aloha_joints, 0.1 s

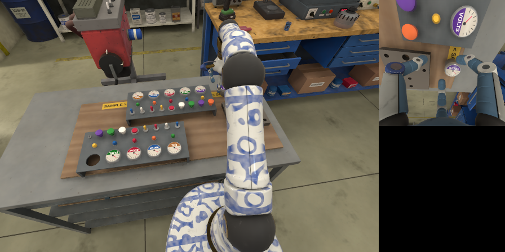R joints 5 48 -9 58 6 72 9, 657 -100 987, 4 -3 -100, 93 -37 5, 65, tips 0 -41 147, 35 20 146, -36 20 147. Torso joints 527. Base. Camera 13 141 1543, 60 -9 -80, -14 -99 0
[0.081, 0.829, -0.160, 1.015, 0.105, 1.258, 0.163, 0.46, 0.000, -0.041, 0.147, 0.035, 0.020, 0.146, -0.036, 0.020, 0.147, 0.527, 0.000, 0.000, 0.000]

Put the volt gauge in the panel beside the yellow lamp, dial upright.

[0.180, 1.013, -0.107, 0.706, 0.091, 1.359, -0.080, 0.46, 0.000, -0.041, 0.147, 0.035, 0.020, 0.146, -0.036, 0.021, 0.147, 0.527, 0.000, 0.000, 0.000]
